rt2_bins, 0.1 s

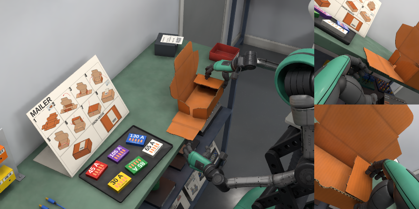R 467 -39 956, 23 -5 -97, 97 14 22, 74, tips 15 2 124, 21 91 125, 4 90 124, -12 92 122, -28 93 108. L 340 264 853, 48 -84 -26, -87 -47 -12, 52, tips 15 -14 124, 21 -80 125, 4 -80 125, -13 -80 122, -28 -83 109. Base. Camera -252 1230 2043, 49 -58 -65, -77 -64 -1

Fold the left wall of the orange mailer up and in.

0 128 128 128 128 128 128 64 128 128 128 128 128 128 128 128 128 128 128 128 128 128 128 129 127 135 131 128 128 118 128 128 128 128 128 128 128 128 128 128 128 128 128 128 128 128 128 128
